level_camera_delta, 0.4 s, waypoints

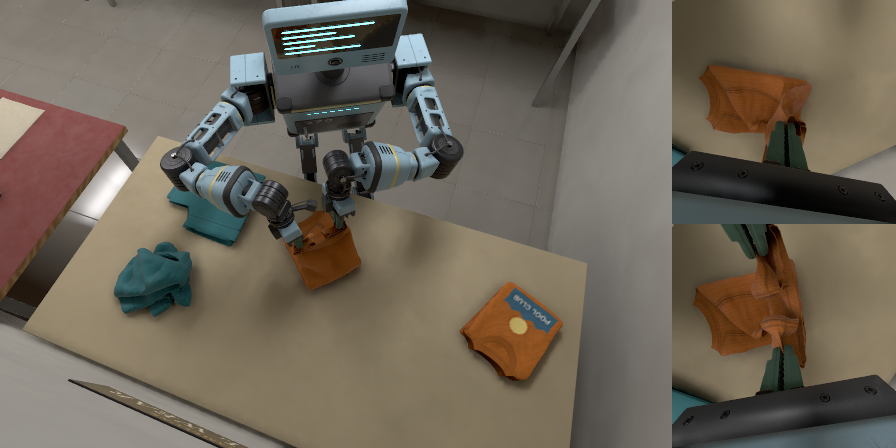R -137 1051 477, 23 97 -12, 45 -22 -86, 3. L -23 1052 539, -2 97 -25, 46 -21 -86, 2. Base. Camera 1239, -3 89 45, 100 3 0

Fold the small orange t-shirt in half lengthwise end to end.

R500501499500500500499 L501500499500500500501 B502501500
